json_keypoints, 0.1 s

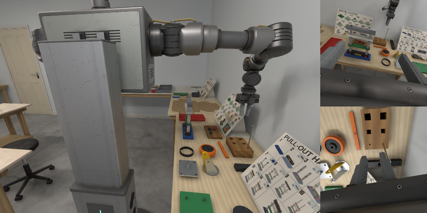R 310 -683 1025, 0 1 -100, 16 -99 -1, 25. L 469 72 1182, 0 -99 -16, -100 0 0, 110. Base. Camera -530 -279 1353, 94 11 -33, 11 -99 -2
{"right": {"points": [309.4, -683.5, 1145.5, 306.3, -660.7, 1025.6, 313.4, -704.9, 1025.4]}, "left": {"points": [468.2, 190.7, 1200.5, 403.5, 72.1, 1181.8, 533.5, 72.3, 1182.0]}, "base": [0.0, 0.0, 0.000]}

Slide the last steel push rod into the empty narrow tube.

{"right": {"points": [280.3, -711.6, 1138.8, 280.0, -689.3, 1018.8, 281.6, -734.0, 1018.8]}, "left": {"points": [468.5, 191.0, 1200.4, 403.8, 72.3, 1181.6, 533.8, 72.6, 1181.9]}}
